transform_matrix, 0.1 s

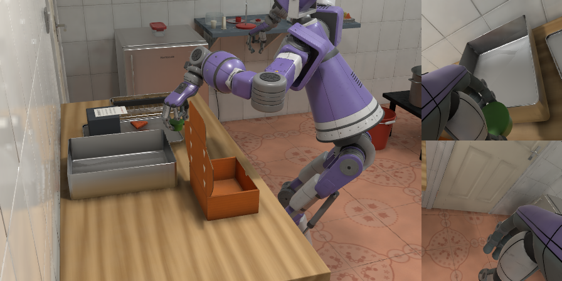R 383 -392 153, 0 0 -100, 100 0 0, 22, tips 15 28 124, 24 65 125, 6 65 125, -10 40 66. L 358 463 124, 0 0 -100, -44 -90 0, 38, tips 15 -18 124, 24 -72 125, 6 -71 125, -10 -42 58. Base. Camera -334 1751 752, 37 -83 -43, -91 -40 0
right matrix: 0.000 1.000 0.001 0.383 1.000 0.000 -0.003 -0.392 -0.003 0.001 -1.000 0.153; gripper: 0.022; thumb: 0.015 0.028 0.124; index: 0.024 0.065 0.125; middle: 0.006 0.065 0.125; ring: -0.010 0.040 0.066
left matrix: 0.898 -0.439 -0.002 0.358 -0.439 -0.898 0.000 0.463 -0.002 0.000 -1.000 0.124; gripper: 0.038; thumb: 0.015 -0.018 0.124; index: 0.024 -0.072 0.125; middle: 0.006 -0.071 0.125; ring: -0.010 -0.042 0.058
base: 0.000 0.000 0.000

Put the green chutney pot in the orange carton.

right matrix: 0.001 1.000 0.000 0.384 1.000 -0.001 0.000 -0.394 0.000 0.000 -1.000 0.152; thumb: 0.015 0.029 0.124
left matrix: 0.898 -0.439 -0.003 0.359 -0.439 -0.898 0.003 0.461 -0.004 -0.001 -1.000 0.125; gripper: 0.023; thumb: 0.016 -0.026 0.124; index: 0.024 -0.067 0.125; middle: 0.006 -0.067 0.124; ring: -0.010 -0.041 0.058
base: 0.012 -0.026 0.060
